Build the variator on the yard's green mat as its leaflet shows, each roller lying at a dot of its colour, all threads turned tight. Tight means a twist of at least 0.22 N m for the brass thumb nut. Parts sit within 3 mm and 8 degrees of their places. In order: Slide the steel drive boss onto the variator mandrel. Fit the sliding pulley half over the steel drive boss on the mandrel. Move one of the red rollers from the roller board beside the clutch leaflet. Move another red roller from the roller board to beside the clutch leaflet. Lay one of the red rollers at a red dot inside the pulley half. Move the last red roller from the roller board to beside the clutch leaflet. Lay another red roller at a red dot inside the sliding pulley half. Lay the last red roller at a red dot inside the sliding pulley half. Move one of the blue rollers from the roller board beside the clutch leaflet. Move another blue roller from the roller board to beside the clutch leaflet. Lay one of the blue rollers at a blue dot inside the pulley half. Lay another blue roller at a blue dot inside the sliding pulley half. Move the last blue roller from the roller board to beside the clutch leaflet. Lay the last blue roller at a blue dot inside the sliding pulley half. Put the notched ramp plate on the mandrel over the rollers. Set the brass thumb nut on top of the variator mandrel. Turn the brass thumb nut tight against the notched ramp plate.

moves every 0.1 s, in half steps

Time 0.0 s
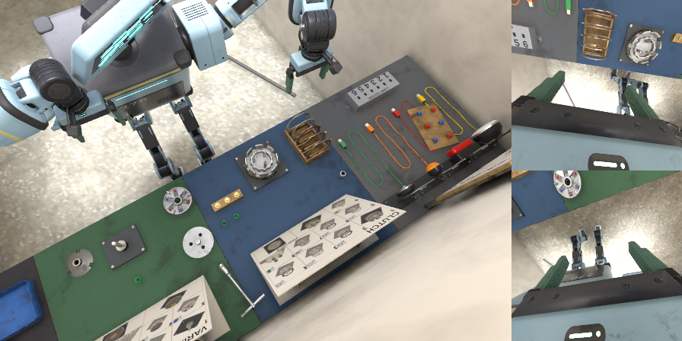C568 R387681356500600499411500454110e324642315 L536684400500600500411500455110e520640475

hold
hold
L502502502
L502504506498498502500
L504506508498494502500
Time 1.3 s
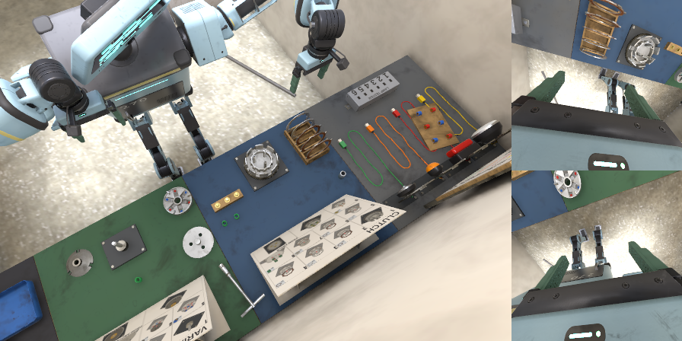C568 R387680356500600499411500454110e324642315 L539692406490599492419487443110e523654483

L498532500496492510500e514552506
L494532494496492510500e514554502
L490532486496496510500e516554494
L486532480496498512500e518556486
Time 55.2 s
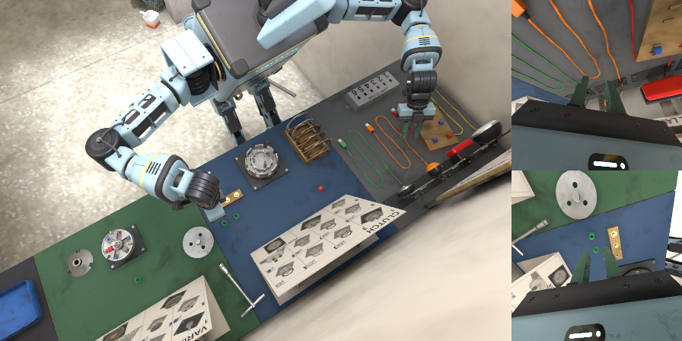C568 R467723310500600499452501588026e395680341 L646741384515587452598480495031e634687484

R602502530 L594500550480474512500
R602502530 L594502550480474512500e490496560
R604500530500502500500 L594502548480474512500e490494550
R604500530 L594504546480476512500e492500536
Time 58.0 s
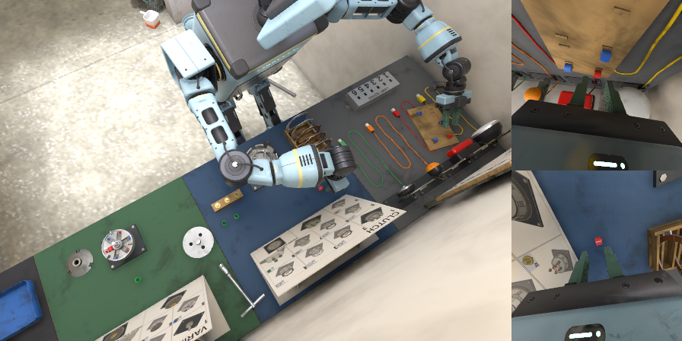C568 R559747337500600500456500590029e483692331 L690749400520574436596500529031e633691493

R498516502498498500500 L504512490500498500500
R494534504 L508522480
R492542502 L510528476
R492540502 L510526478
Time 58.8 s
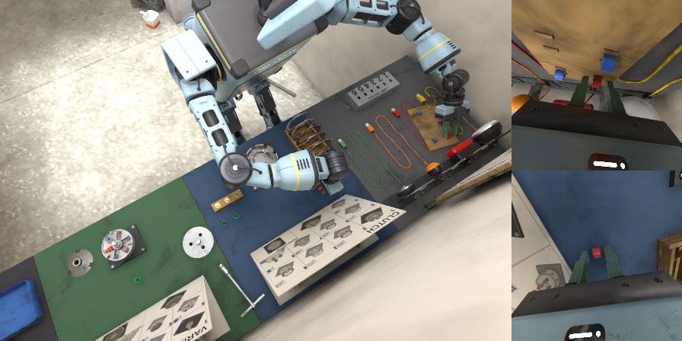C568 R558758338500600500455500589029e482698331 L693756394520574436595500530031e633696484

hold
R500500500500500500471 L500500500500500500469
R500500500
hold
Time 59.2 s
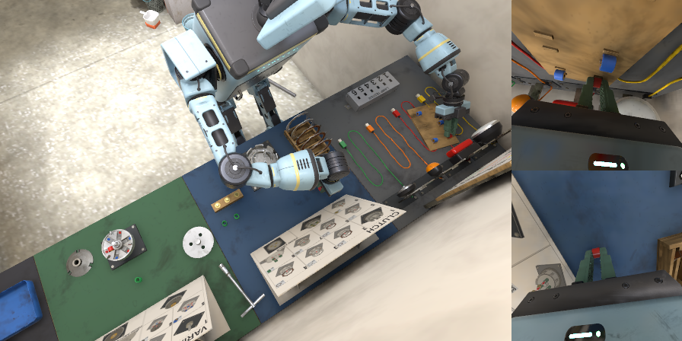C568 R558758338500600500455500589014e482698331 L693756393520574436595500530014e633696484

hold
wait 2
R500474500 L494480516
R500446500 L488460534
R500418502 L472440546502504498500
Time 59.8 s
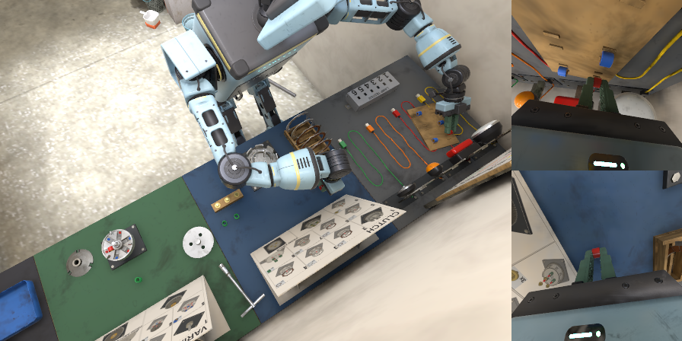C568 R558752338500600500455501589014e481695330 L692752397521574436595500531014e633693489

R496404502 L452434542508508496500
R484396494 L430448512514516492500
R468400488 L410470480518522488500
R448414482500502500500 L404486458520524486500
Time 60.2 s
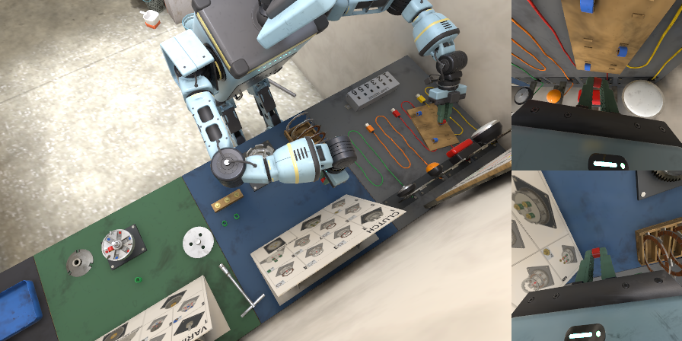C568 R554730337500600499455501589014e478684328 L677741400519579441598491519014e632687499

R430432476500506500500e434462478 L406494452522526488500e508490466
R412458470502512500500 L404498450522528488500e510492454
R402482468502516502500 L406498450520526488500e510494446
R396498468502518502500 L404500450520526490500
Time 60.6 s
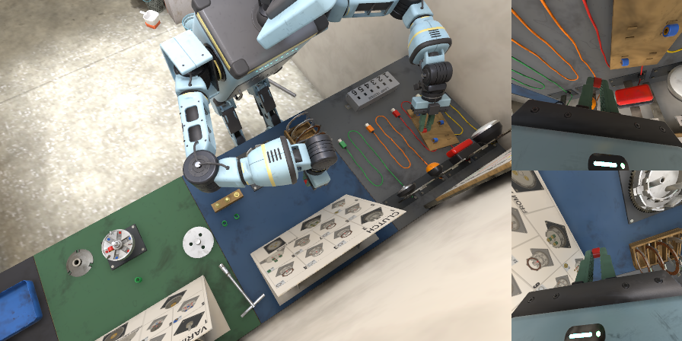C568 R535720331500600499462501593014e460680323 L656741389516586452598481497014e634685490

R396500466500520500500 L406496450520528492500
R396500466500520500500 L406498450520530492500
R396500466500518502500 L406498450520528492500
R396500466500518502500 L406498450518528492500
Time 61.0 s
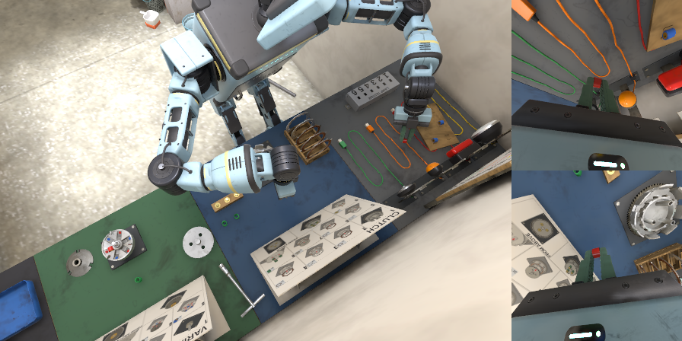C568 R512720323500600499476501597014e437681323 L635740378512592463593477473014e634685474

R396500466500520500500e400494522 L404498450518530494500e490490414
R396500466500520500500 L406498452520530496500e484486410
R396500466500520500500 L406498452520530496500e476488404
R396502466502520502500 L406500450518530496500
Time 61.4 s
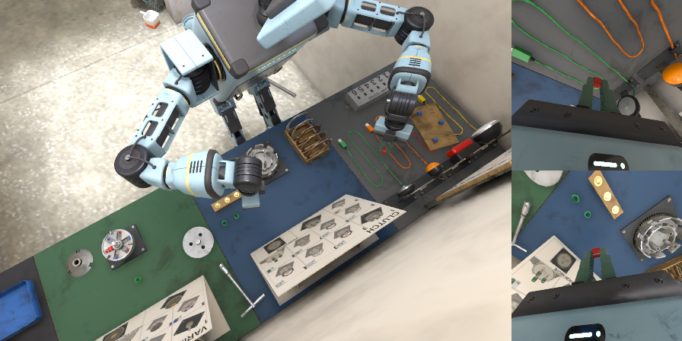C568 R489720316501600499492501600014e415680329 L614740366508596474583479449014e631683454

R396500466502518502500 L406498450516530498500
R396500468500518500500 L406498452518530498500
R396498468498520500500 L406496452516530498500
R396500468500520500500 L406498452516530500500
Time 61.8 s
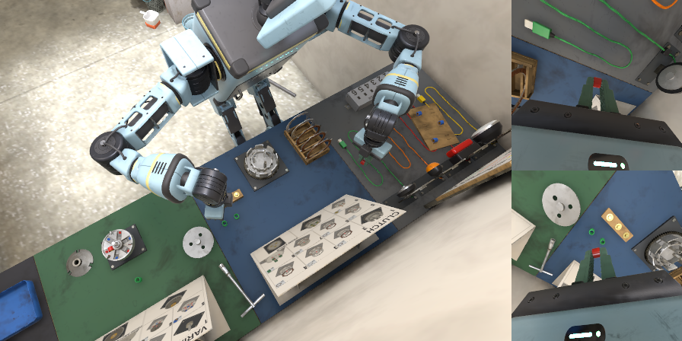C568 R469720309500600499504501600014e397680339 L596739356505599484571486431014e621682433

R398500468500518500500 L406498452516530502500
R396500466500518502500 L406502450516530502500
R396500466500520502500 L408508452514528502500
R396500468500520500500 L414524456510522502500
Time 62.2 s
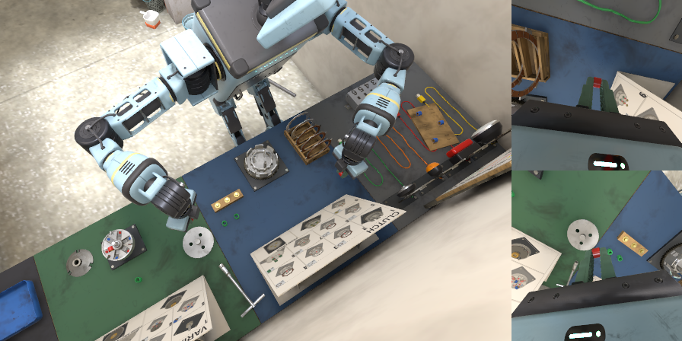C568 R446720302500600500519500598014e386679350 L575740345501600496553496415014e605682414

R396500468500518500500 L422540464504514502500
R398500468500518500500 L444540474
R398500468498520502500 L466530484500502500500
R398500468498520502500e482502522 L484518492
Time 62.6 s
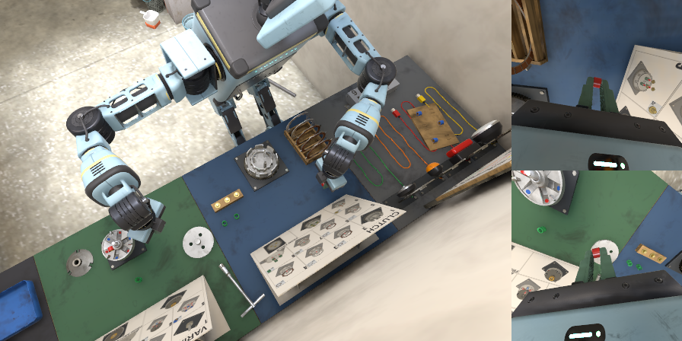C568 R420720294500600500535500594014e380677358 L559748338500600500545500411014e593687406

R398504468500518500500e488506514
R400516468500516500500
R404532470500512502500
R412550474500508502500
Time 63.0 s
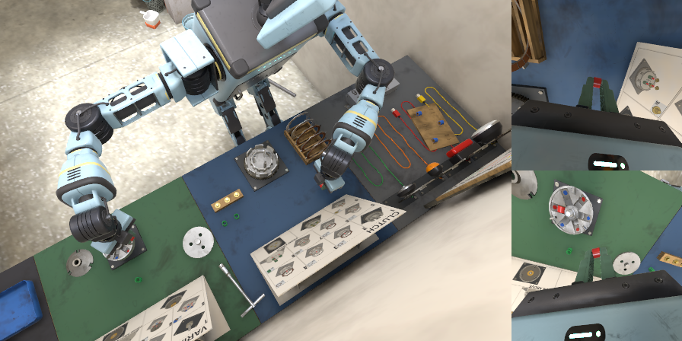C568 R398724286500600500546500589014e378678360 L559749337500600500545500410014e592687406

R426558476
R448548482
R470532490498500502500
R488518496
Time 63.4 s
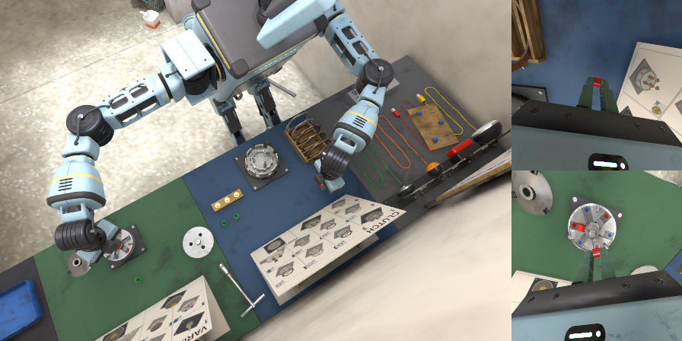C568 R386734282500600500548500588014e379678359 L559749337500600500545500410014e592687406

hold
R500500500
hold
hold
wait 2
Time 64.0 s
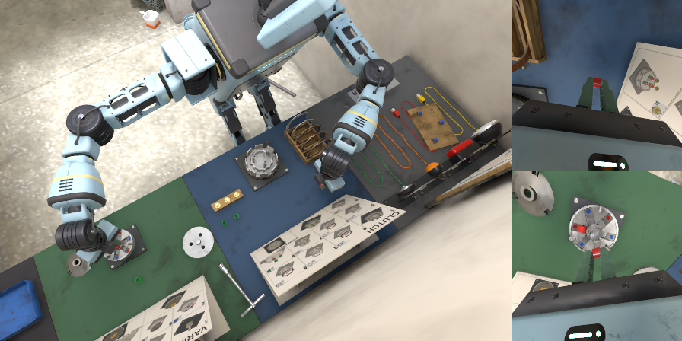C568 R385735282500600499548501588014e379678359 L559749337500600500545500411014e592687406

R500518498 L500516500
R500536498500498498500 L500534500
R502538498 L500540500
R502530498500498500500 L500536502
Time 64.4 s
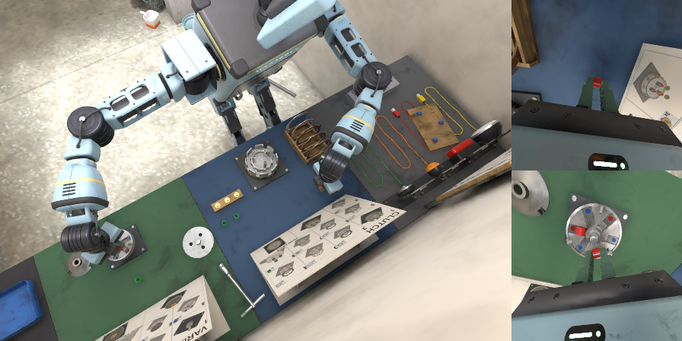C568 R386741282500600500547500588014e379679358 L559755337500600500545500411014e591690406

R500526500 L500526500
R500522500 L500518500
R500520500 L500508500
R500520500500500500510 L500502500500500500516
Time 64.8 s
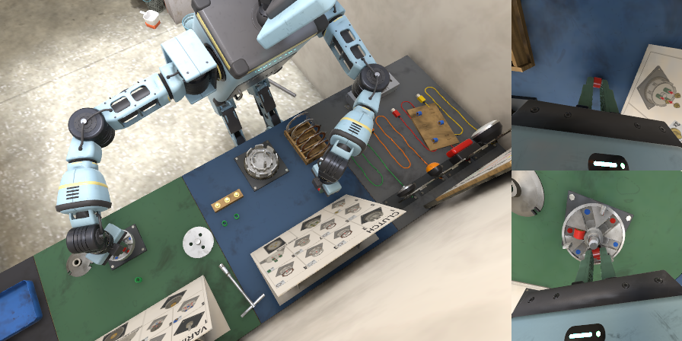C568 R386746282500600500547500589014e380679358 L559759337500600500545500411014e591693406

R500512500500500500503
hold
hold
hold
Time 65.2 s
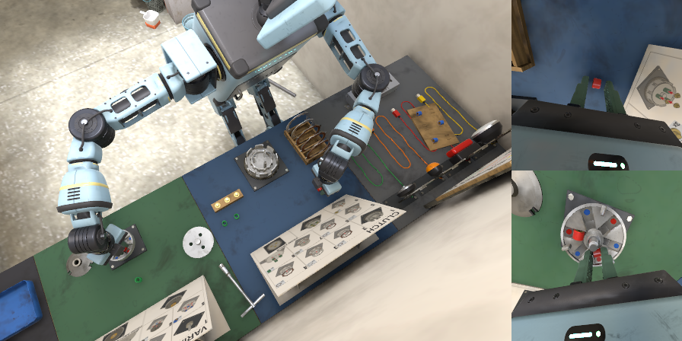C568 R386747282500600500546500589017e380680357 L559759337500600500545500411030e591693406

hold
R498476498 L500474500
R500450498 L502446502500498500500
R512428504 L512422510500494500500e524452510
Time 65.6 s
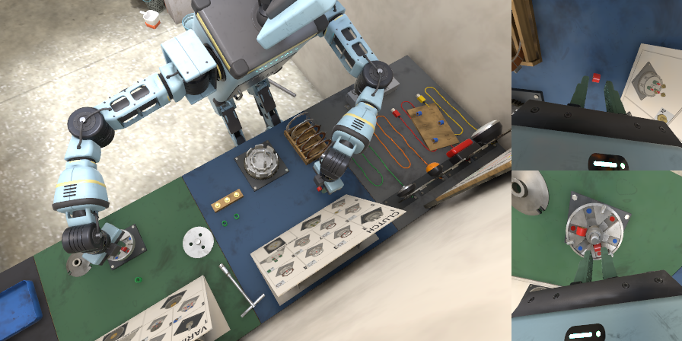C568 R386740282500600500547500588017e379679358 L559751338500600500546500411030e592690406

R528418510 L526416522498490500500
R552420516500498500500 L552436540496480500500
R572436522502494500500 L572470558496472500500
R590460526502488500500e498504498 L584488566494468500500
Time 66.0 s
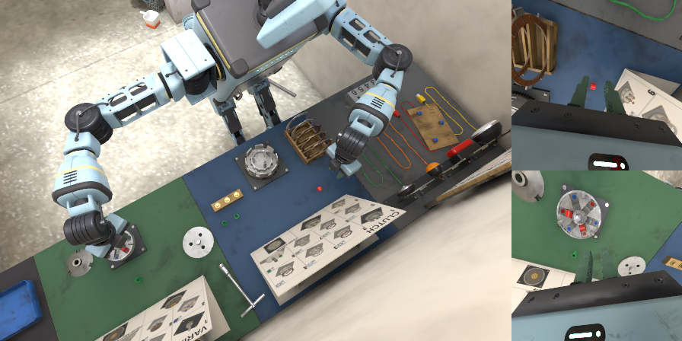C568 R399724286500600500543500590017e378677360 L571739348501600496560497420030e605682415

R598484530500484500503e502508496 L586496566494466500500
R602496532500482500500 L586498568494466500500
R602500532502482498500 L584498568494466500500
R604500530502482498500 L584498566494466502500e556494590
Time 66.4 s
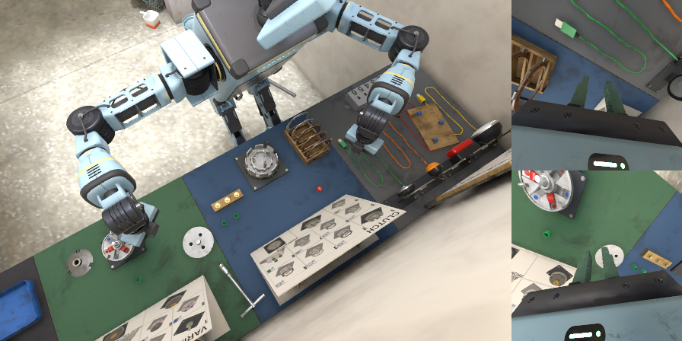C568 R421723293500600500531500595020e380678358 L590738363502600491579493439030e622681433

R604502530500482500500 L584500568494466502500
R602502532500482500500 L586498568494466502500
R602500532502482498503 L584498568494466502500
R602498532502482498500 L584498566494468502500
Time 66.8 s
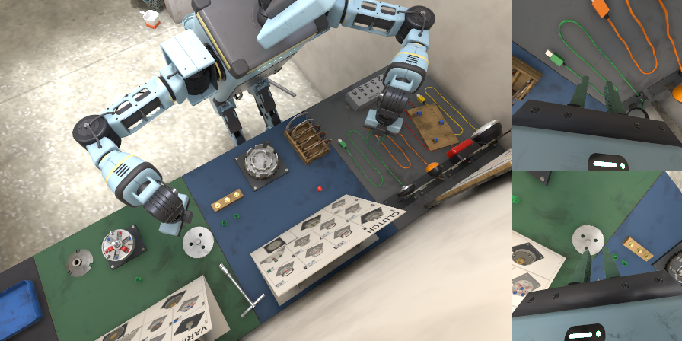C568 R444723300500600500517500598023e385679351 L609738379504599487592491462030e631681455

R602500532500482500500 L584498566494468502500
R602502532500480500500 L586498566494466504500e514496594
R602500532500482500500e554500452 L586498568494466504500e508494594
R602500532500482500500 L584498568492468504500e502498592
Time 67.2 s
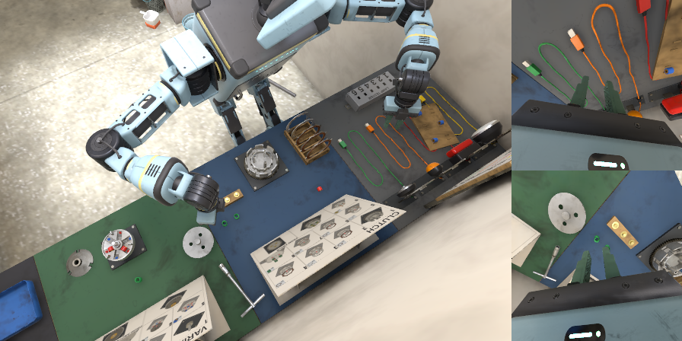C568 R466723308500600500503500600023e396680341 L628737394505598483599493487030e635681476

R604498532500482500500 L584496566492468504500
R602500532502482500503 L584498566494468504500
R602500532500482498500 L586498566492466504500
R602502532500482498500e584498462 L588502568492468506500
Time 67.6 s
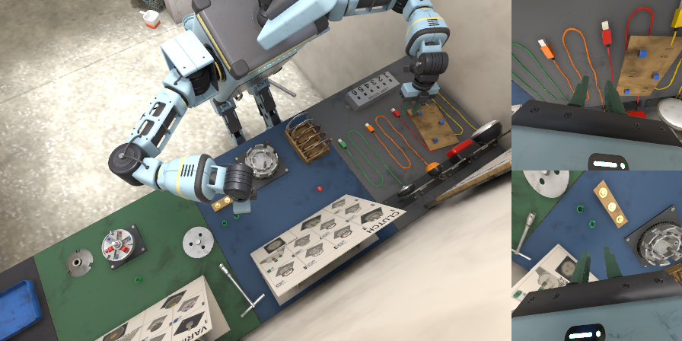C568 R489723315500600500489500599026e412681330 L646737409507597478599496513030e633682495

R602500532500482500500e586496466 L586506566492470506500
R604500532500482500500e594498470 L582522556494476504500
R602502532500480500500 L574540544498484502500
R602500532500482498503 L556542530498490502500
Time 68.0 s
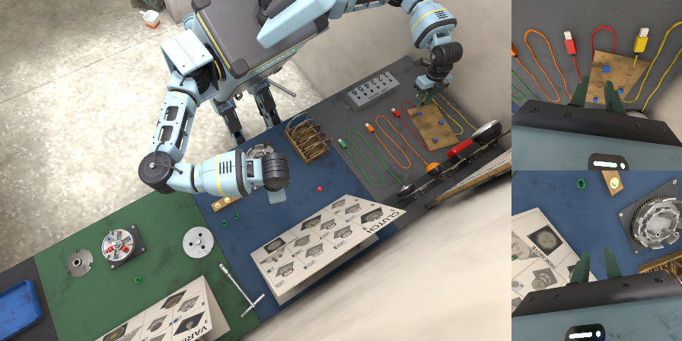C568 R512723322499600500475500597026e433681324 L664743421507597475596500529030e630682504

R602500532500482498500 L536536516
R600500532500482500500 L516520506
R600502532500482500500
R598512532500482500500 L500500500
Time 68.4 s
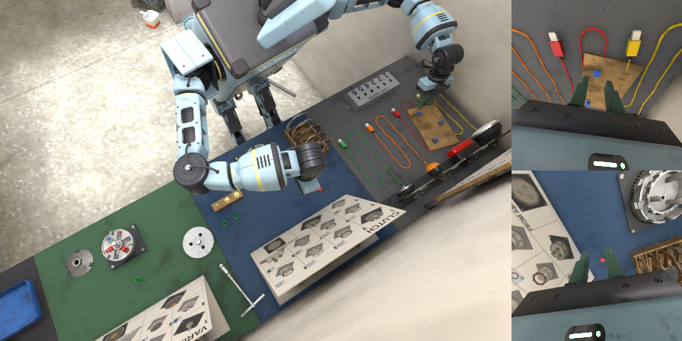C568 R534723329499600500462500592029e456681323 L667747422507597475596500530030e630683504

R596524532500484498500
R586546528500490498500
R574566524500494498500
R560578518e554528520
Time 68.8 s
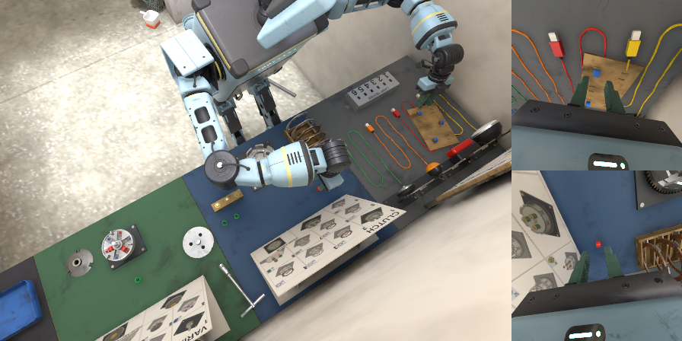C568 R552735336500600501455499589029e475686327 L667747422507597475596500530030e630683504

R546576514e542528518
R530558508498500500500
R518540506
R510516502
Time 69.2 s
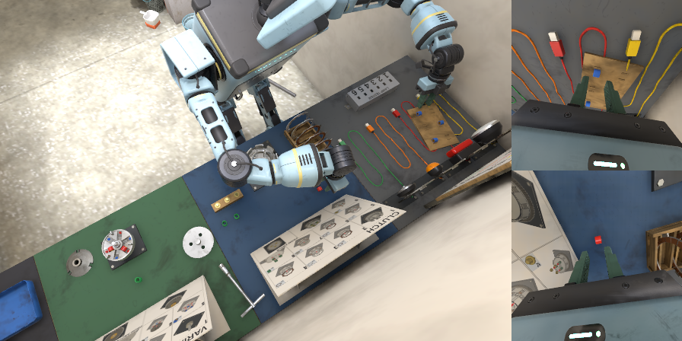C568 R559746337499600500455500589029e482691330 L667746422507596475596500530030e630683504

hold
hold
hold
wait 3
R496518500 L500514496
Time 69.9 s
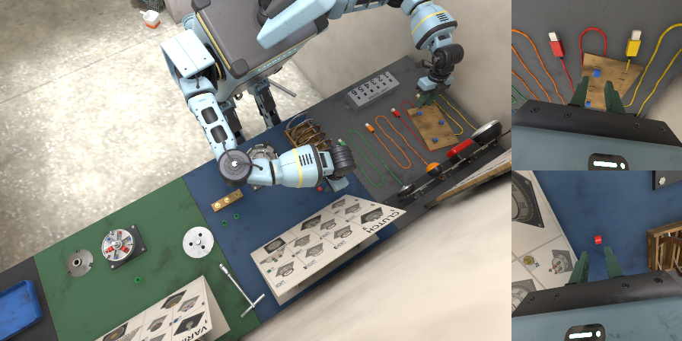C568 R559746337500600500455500589029e482691330 L667747422508596475596500530030e630683504

R492536502 L502530492
R490542502500502498500 L502536490
R492540502 L502532490500498498500
R496534502 L502526494
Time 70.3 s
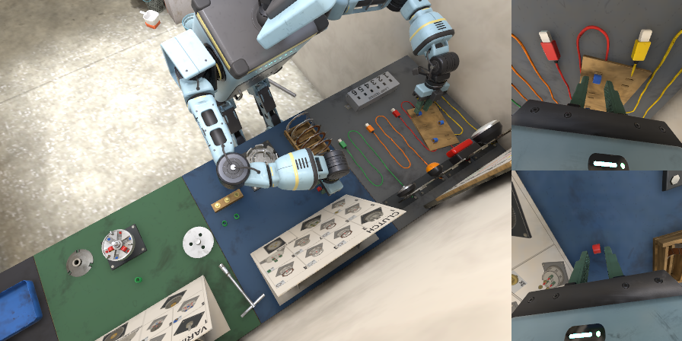C568 R557756338501600500456500590029e480695330 L667754420508597475595500531030e631685501

R500524500 L502520494500500500500
R500514500 L500512498
hold
L500500500
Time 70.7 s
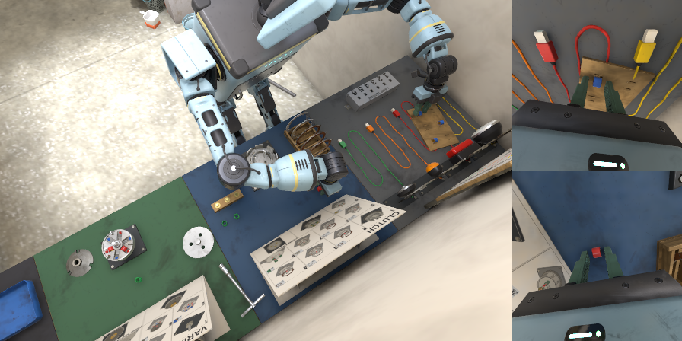C568 R557758338501600500456500590029e480697331 L668756420508597475595500530030e631686500

R500498500500500500471 L500500500500500500470
hold
hold
hold
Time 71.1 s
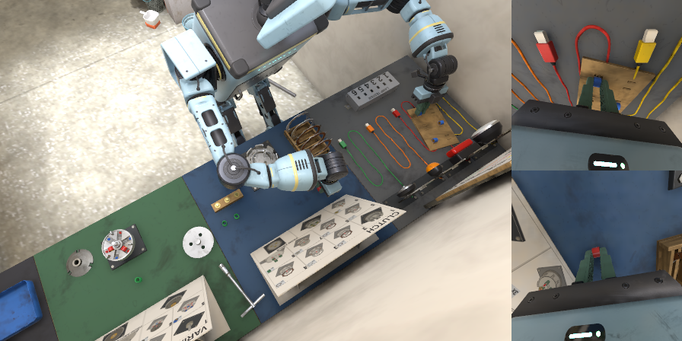C568 R557758338501600500456500590014e480697331 L668756420508597475595500530014e631686500

hold
hold
R500474500 L498474506
R500446500 L496446512
R500418500 L482424510502506498500
